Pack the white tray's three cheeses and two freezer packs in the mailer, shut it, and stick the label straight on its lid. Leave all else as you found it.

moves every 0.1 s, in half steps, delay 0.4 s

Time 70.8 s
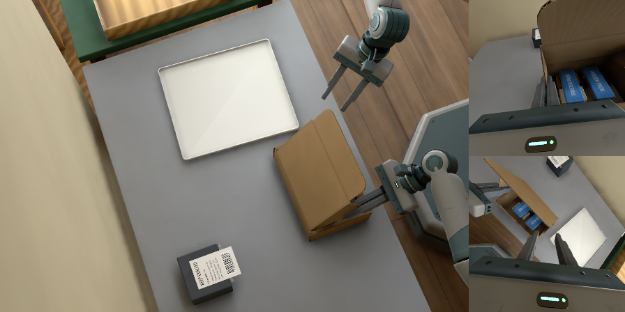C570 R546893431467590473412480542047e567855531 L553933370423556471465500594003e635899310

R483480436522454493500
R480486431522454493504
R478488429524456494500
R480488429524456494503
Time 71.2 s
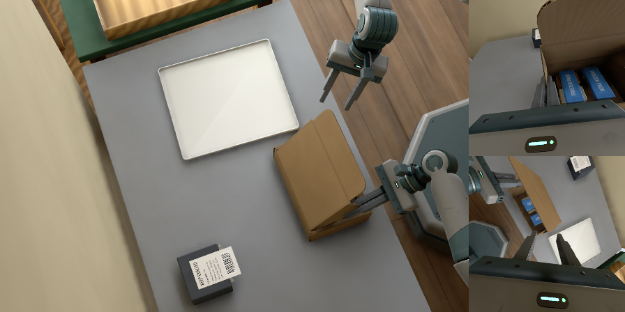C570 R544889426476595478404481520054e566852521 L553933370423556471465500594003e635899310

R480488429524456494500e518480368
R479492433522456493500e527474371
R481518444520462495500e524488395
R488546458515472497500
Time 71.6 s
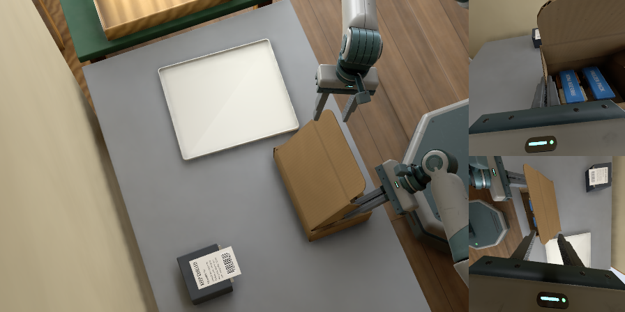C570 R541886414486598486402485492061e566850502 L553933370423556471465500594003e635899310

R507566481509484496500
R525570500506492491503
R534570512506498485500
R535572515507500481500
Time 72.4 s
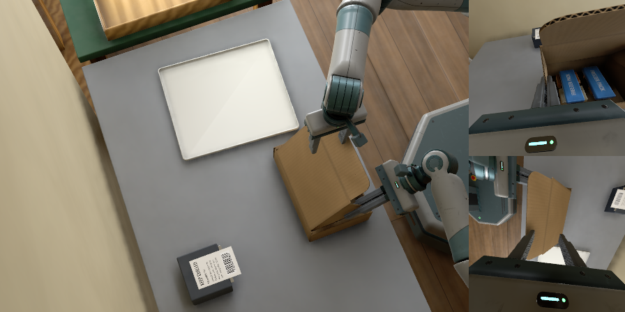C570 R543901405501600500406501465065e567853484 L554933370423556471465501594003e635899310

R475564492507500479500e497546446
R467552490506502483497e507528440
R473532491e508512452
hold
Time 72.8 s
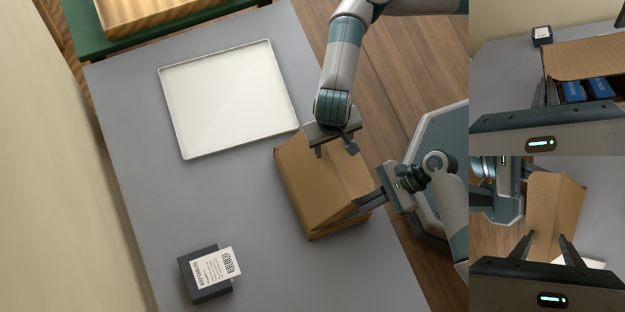C570 R544911405513599505407513465066e564862481 L554933370423557471465501594003e635899310

R494510499500500500500
hold
R500504502
hold
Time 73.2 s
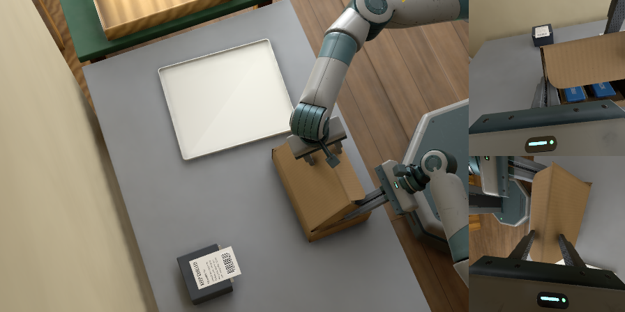C570 R540917404521597508409523466064e565865473 L553933370424558471465501594003e634899311

hold
hold
L501496504502502500515
hold
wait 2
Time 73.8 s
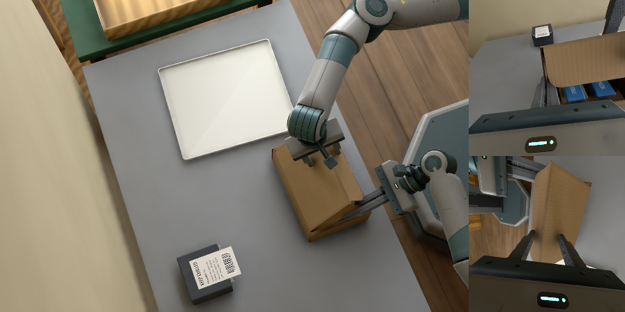C570 R540917404521597508409523466063e565865473 L553933370424558471465501594003e635899310

R502504499500502502496 L513496507e500492500
R500506498499502504500 L532494514
R499506498497502505505 L552492521
R500506498497502505505 L564492524500498500500
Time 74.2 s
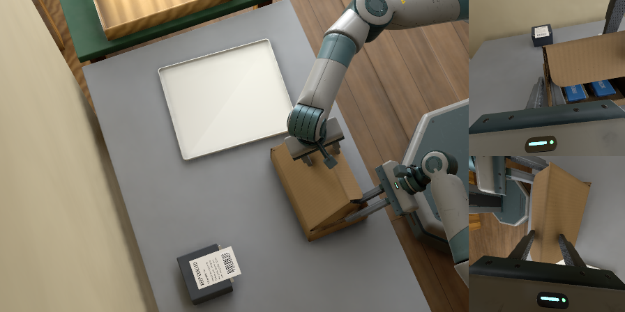C570 R539917404521598508409522466064e565864473 L554933370423558472466500594017e635899310

R500506498497502505505 L562494501
R502506500497500505505 L555496460
R506512501495500513505 L542494413e595496431
R516522504490500524500 L525486381e628492414
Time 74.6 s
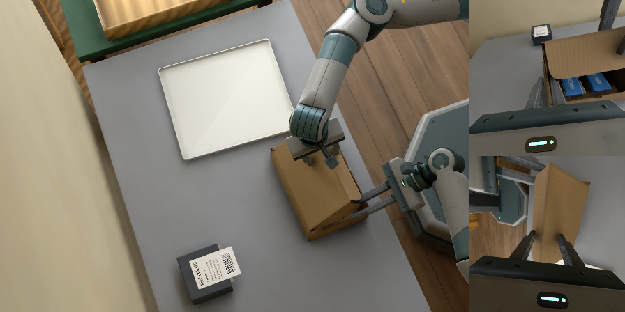C570 R539918404518598507408519466059e565864474 L560932372423557472466500594018e635898310

R523532508488500534500 L504480373496502499500e630486423
R527540509484502541500 L483480383490506498500
R526542511484502541500 L463488407481512493504
R522540510484500539490 L449496430471518491500
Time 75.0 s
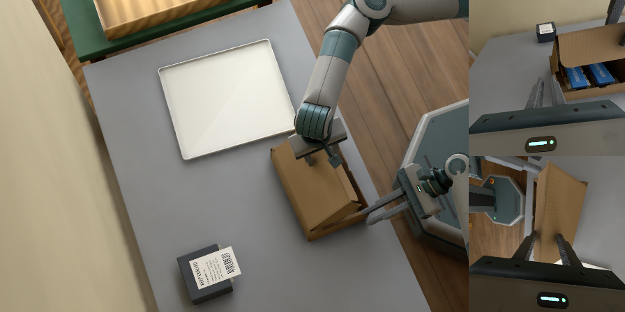C570 R540920404508600504407509465054e564863479 L567931359423557472465500594018e647897302

R520536509485500535509 L440502450466524490500
R518534509487500530500 L439504464464524489500
Re497496522 L456502479473518493500
R507512504 L475500492484510496500
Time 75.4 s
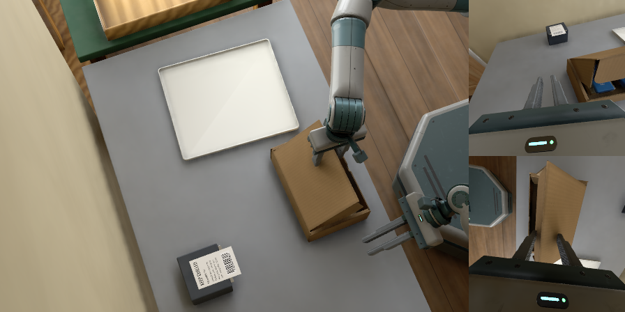C570 R543925405487599496407486466046e562861492 L563929345423557471471509595022e661895294

L492498500494504499503
R501502502500500500500 L500500502
hold
R501500502
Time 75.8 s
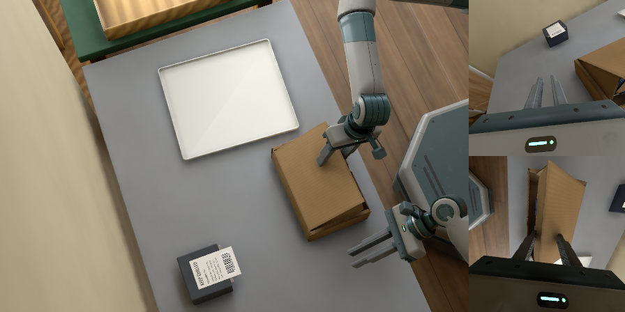C570 R545930406473596491410472467054e562859497 L555930340423556470482526595022e660894295

hold
R501498502500500500500
hold
hold
hold
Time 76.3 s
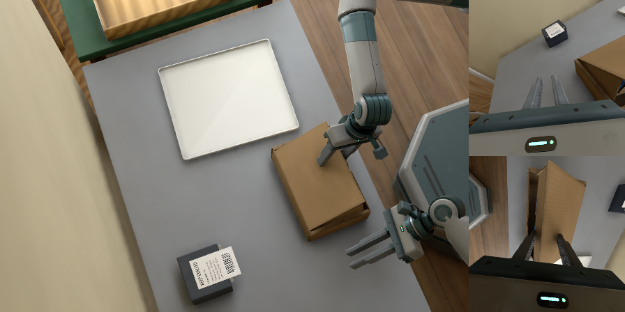C570 R546930406473596491410471467055e562859497 L555930340423556470482526595025e660894295

hold
R503504503497500503515 L484500496490506498520
R505510505496500509497 L466502488481514495500
R507518506494500515495 L448506479469520490500
R505522505493500519495 L438506477466524490500
R507524504493500519497 L434506474462524489500
R507522504494500517510 L432506475462526489500e469484517
R510516509500498502500 L432506473462526489500e471484516
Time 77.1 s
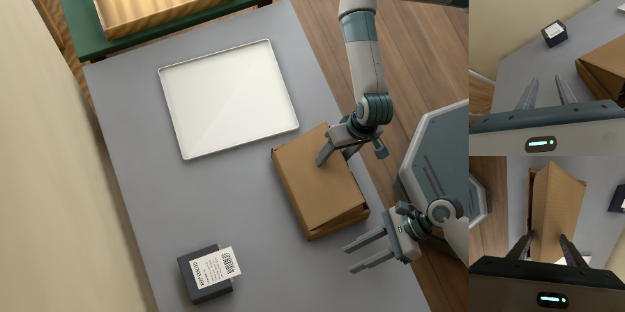C570 R546931406469594489411467468055e562859498 L550931338423556470489534593045e659894295

R518510513506496485528 L432506473462526489500e471486516
R523504516509496471500 L434506474463526491500e469486519
R526504519512496468500 L434508476463524491500
R523512514507496479500 L434506476464526489500
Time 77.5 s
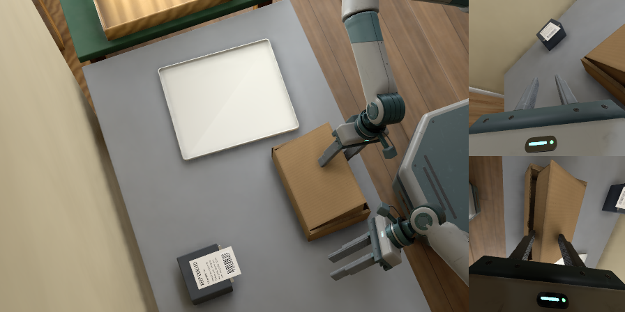C570 R547934406460591486415458469062e562859499 L541932334422555469502552586045e654892298

R518526511501498496500 L434506476462526489500
R515540508497500505500 L434504474462526489500
R511542507496500509500 L434506476462526489500
R507536504496500507500e494514499 L434506474462524489500
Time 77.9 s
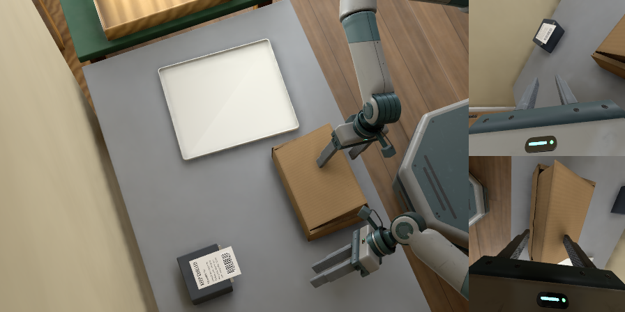C570 R550935409474596490411472465090e561861500 L528934329421553469519569570045e649889300

R503530503499500506500 L434508474461524490500
R503524503499500504500 L434506474461526490500
R503520503 L434508474464526489500e457486535
L442504477467522490500
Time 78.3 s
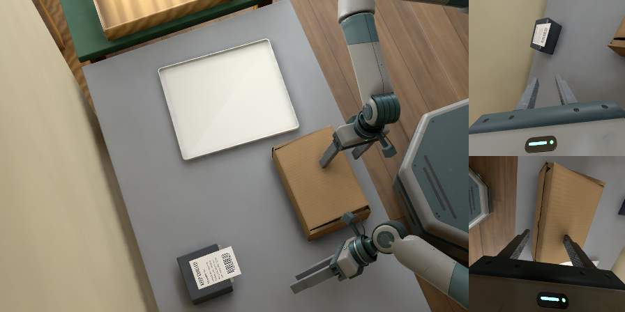C570 R552942409470595488412468465090e560864501 L517936325421552469533580549045e644887304

L453502482473518493500
L471500491483512496500
R501502502
hold
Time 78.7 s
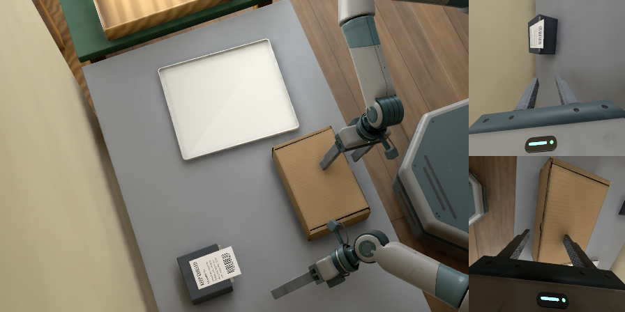C570 R552945409468594487413466465090e560864500 L507937320420551469543585529045e638885309

hold
hold
hold
hold
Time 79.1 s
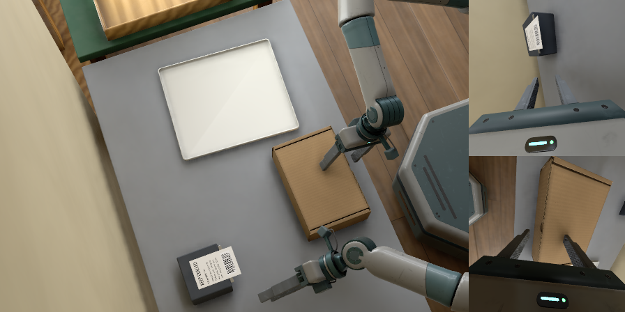C570 R552945409468594487413466465090e560865500 L502938318419550470547586518045e635884311

L500498502
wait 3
R501470502 L492498525
R499442506500500498495 L482498549
R486414517496500493500 L471498577
R469410536493498486495 L467496593
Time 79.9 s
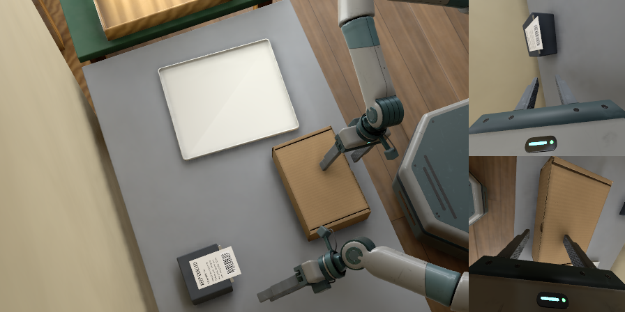C570 R552945409468594487413466465090e560865500 L502938318419550470547587518045e635884311

R445428557489496479500 L463498602e437504563
R429450571486496472495 L462498606e436500569
R418464581483494467500 L465498594
R416470584482494465495 L473496578
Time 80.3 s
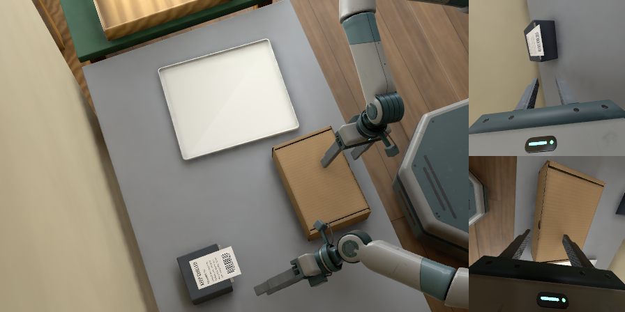C570 R551937410470594487412467465080e561861505 L499938326419550470547587518045e629885316

R416470584482494465500 L484496550
R418472581482496465495
R429474573485496470500
R442478560487496476495e499524520
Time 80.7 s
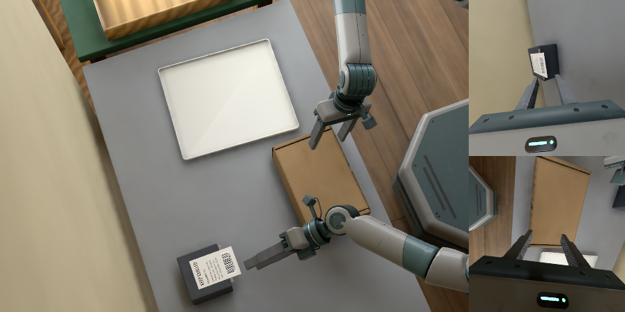C570 R538928423489597478408481465070e561866522 L492938343419550470547586518045e621885326

R464486538491498485500 L502498500
R483492519496498493495
hold
R502498500502500500495
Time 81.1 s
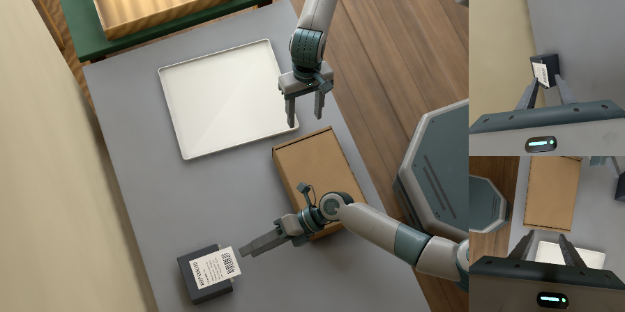C570 R526924434506595469407494464060e561873531 L491938346419550470547587518045e619885328

hold
R502498500502500500495
R502498500500500500500
R502498499500500500495
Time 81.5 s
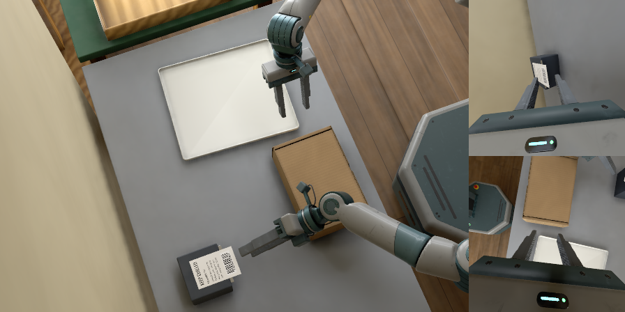C570 R523923438511594467407498463050e561873531 L491938347419550470547587518045e619885328

R502498499
R503498497500500500495 L503498497
hold
R502498499500500500495
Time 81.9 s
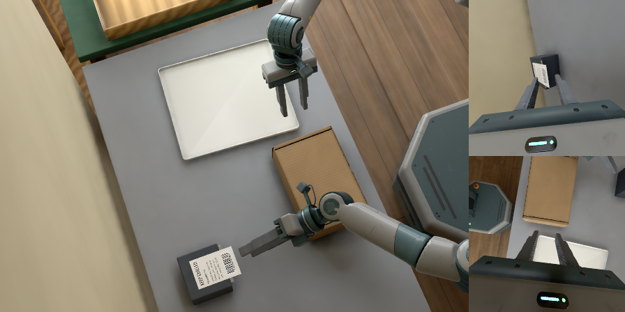C570 R522923438511594467407498463040e561873531 L491938347419550470547587518045e619885328

hold
R502498500500500500495
L504498501
R502498500500500500495
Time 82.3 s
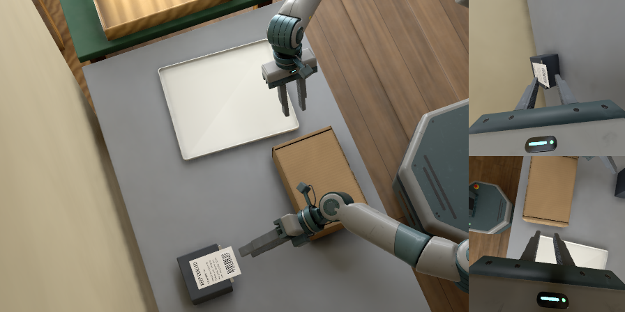C570 R523923438511594467407498463030e561873531 L491938346419550470547587518045e619885328

hold
R502498499500500500495
hold
R502498499500500502495
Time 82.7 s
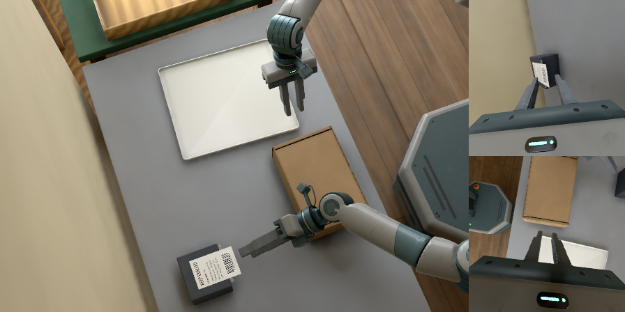C570 R522923438511594467407498463020e561873531 L491938346419550470547587518045e619885327

hold
R504498501500500500497
R504498501500500500500
R504498501500500500495 L499502498500500500497
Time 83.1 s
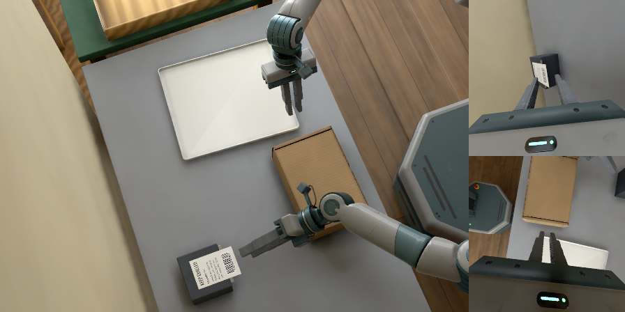C570 R522923438511594467407498463010e561873531 L491938346419550470547587518045e619885327

L487520495
L474534489
L464530487
L461518484
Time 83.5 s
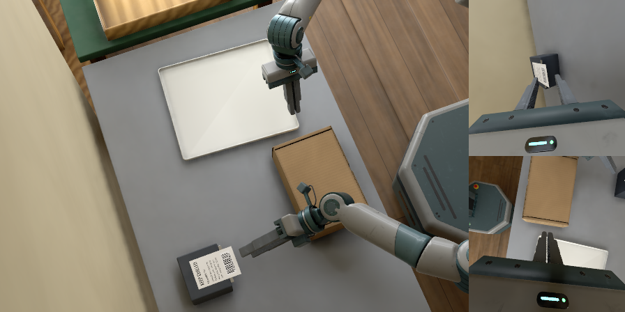C570 R523923438511594467407497463000e561873531 L491938346419550470547587518041e619885327

L465502485
L470498489500500502475
L480498491
L489496495
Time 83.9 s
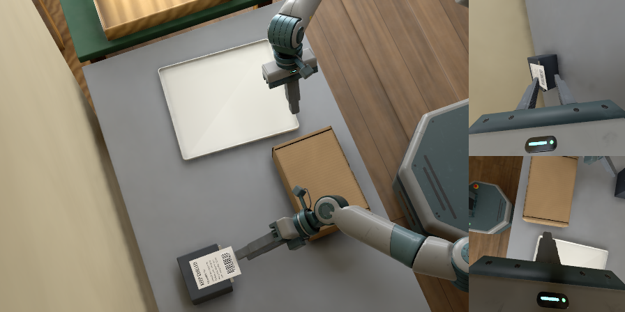C570 R523923438511594467407497463000e561873531 L486943345419550470547586518042e616889331

L495488497
L497478495
L497470497
L497472497
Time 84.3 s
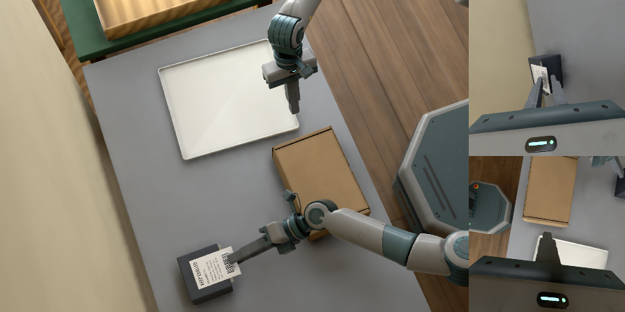C570 R523923438511594467407497463000e561873531 L481943343419550470547587518017e614890334

L498480500
hold
hold
R502498499 L502496499500500500483
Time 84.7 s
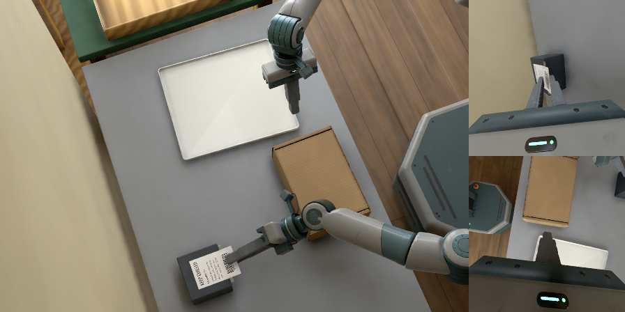C570 R523923438511594467407497463000e561873531 L480940342419550470547587517017e614889334

hold
hold
hold
hold
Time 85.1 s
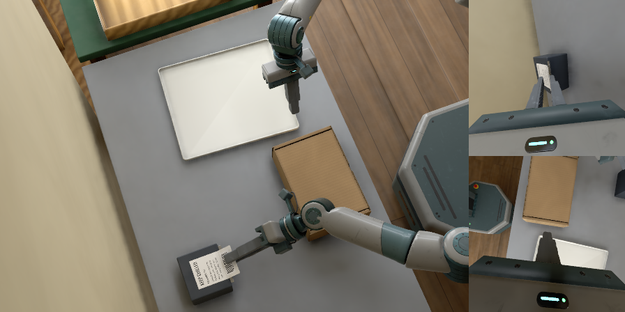C570 R523923438511594467407497463000e561873531 L479938342419550470547587517006e614888335

hold
hold
hold
hold
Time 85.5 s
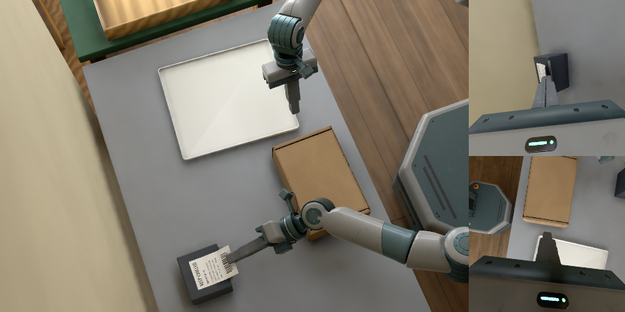C570 R523923438511594467407497463000e561873531 L479938342419550470547587517000e614888335

R502496500
hold
hold
hold
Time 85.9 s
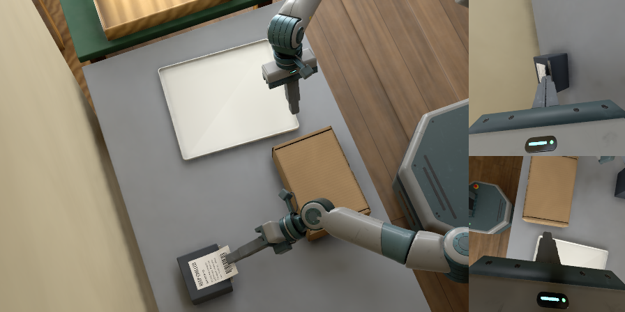C570 R523923438511594467407497463000e561873531 L479938342419550470547587517000e614888335

L510482502
L516464504e500476500
L525434508
L534416512
L551408527
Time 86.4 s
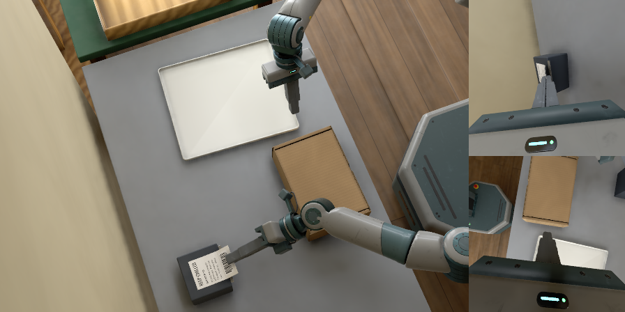C570 R522923438511594467407497463000e561873531 L479938342419550470547587517000e614888334

L566414543
L582440561500498498500
L593466576e522458487
L598486588
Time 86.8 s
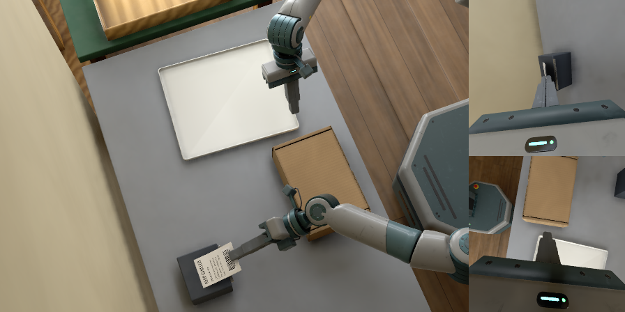C570 R523923438511594467407497463000e561873531 L484926344419550470547587517000e617880332

L599496592
L600498595
L600500595
L600498595e494480517
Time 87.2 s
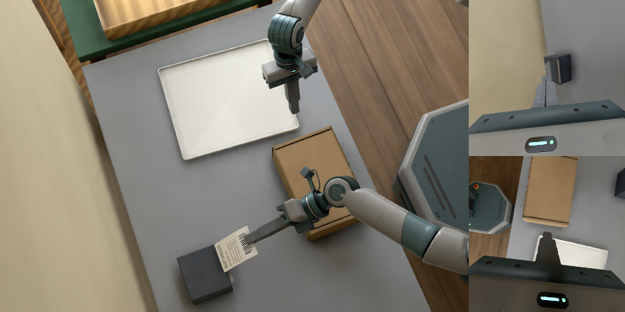C570 R523923438511594467407497463000e561873531 L496919354419550469547587518000e622872328

L601498593e490478522
L601498593e487476530
L600500595500498500500e481480536
L600500595e475484543
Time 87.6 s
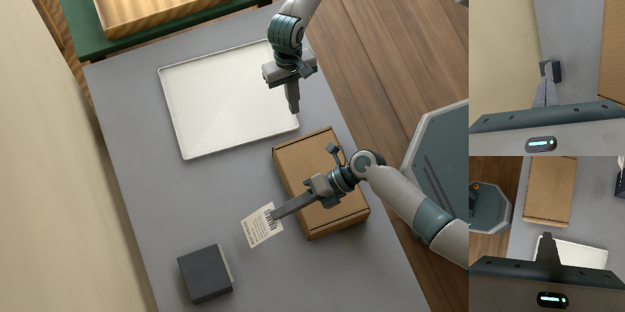C570 R523923438511594467407497463000e561873531 L512919369419550469547587518000e623868328

L599500592e474482549
L589500582
L574500568
L549500543
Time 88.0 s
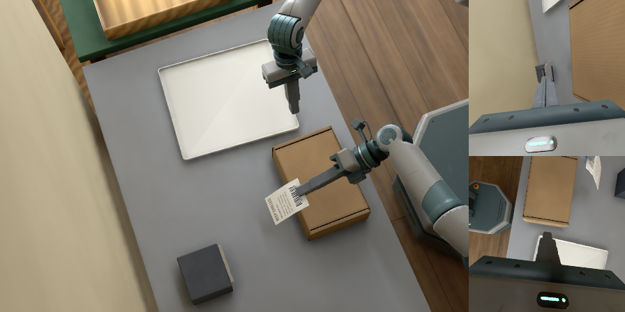C570 R523923438511594467407497463000e561873531 L529918386419550469546587518000e621864333

L525500523
hold
hold
hold
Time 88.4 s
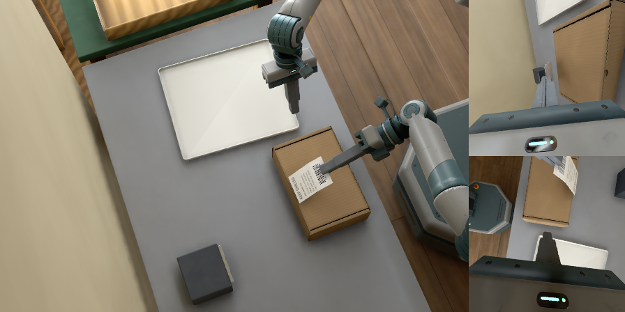C570 R523923438511594467407497463000e561873531 L541919397419550469546587518000e617862340

L502510500
L504522501
L508536502
L514542503
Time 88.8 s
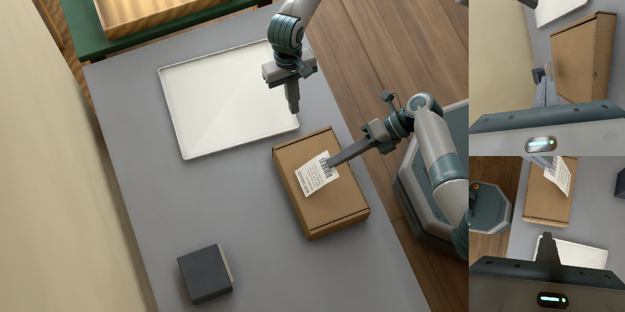C570 R522923438511594467407497463000e561873531 L543919399419550468547587518000e617861341

L521546505
L525546506
L527550509
L523550508
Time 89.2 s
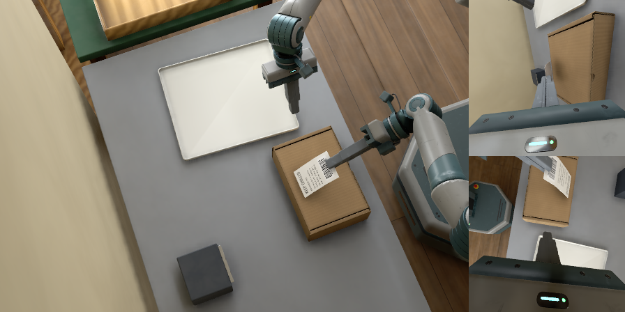C570 R522923438511594467407497463000e561873531 L543923399419550468547587518000e615865341

L517546504
L512538503500500500514e490522508
Le494508507
L504504499
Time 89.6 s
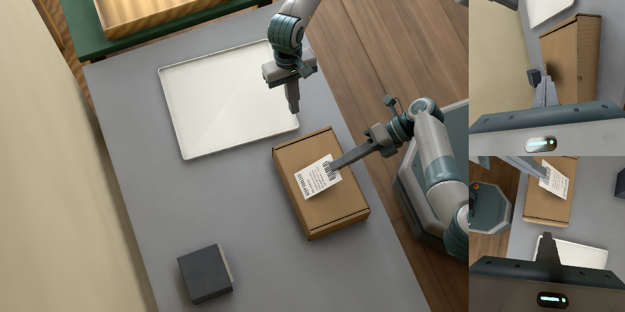C570 R523923438511594467407497463000e561873531 L547930400419550468546587518000e613870343

hold
hold
L502496499
hold
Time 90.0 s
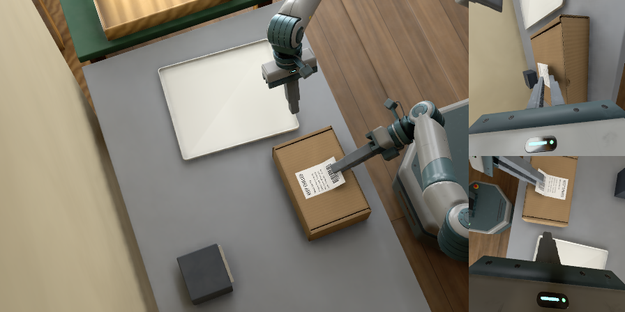C570 R522923438511594467407497463000e561873531 L548937401419550468546587518014e611872344

hold
hold
hold
L517494504
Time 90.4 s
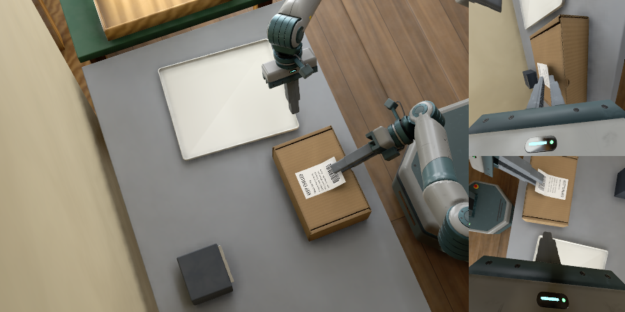C570 R522923438511594467407497463000e561873531 L548936401419550468547587518014e611872344

L532490506500500500503
L539478483500504500500
L535468449500508500505
L518460408500512500500
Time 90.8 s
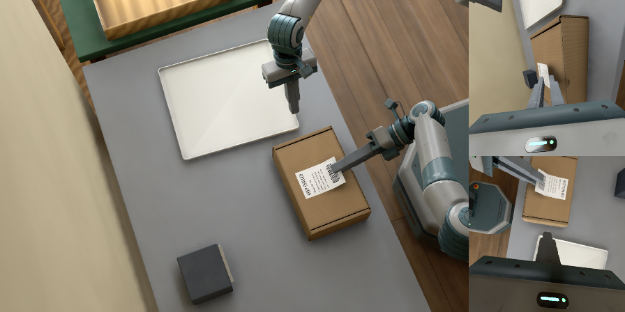C570 R522923438511594467407497463000e561873531 L548936401419550468547587518014e612872344

R506498493 L504456382500514500505
R516504469 L493454369500516500500e628480356
R527510439 L490452366500516500505e641484360
R542516403 L488452363500516500500e649492370
